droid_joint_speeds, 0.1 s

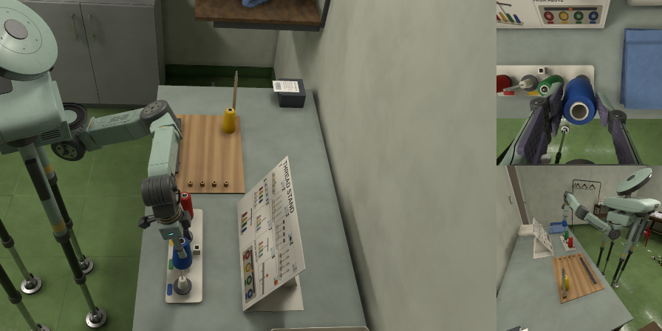R joints 30 119 82 77 75 103 92, 430 -537 1063, 19 -7 -98, -36 -93 -1, 44. Torso joints 614. Base. Camera 230 -1210 2187, 33 58 -74, 91 -41 8

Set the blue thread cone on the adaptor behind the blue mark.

[0.05, -0.01, 0.03, -0.07, 0.02, 0.00, 0.02, 0.71, 0.000, 0.000, 0.000, 0.00]
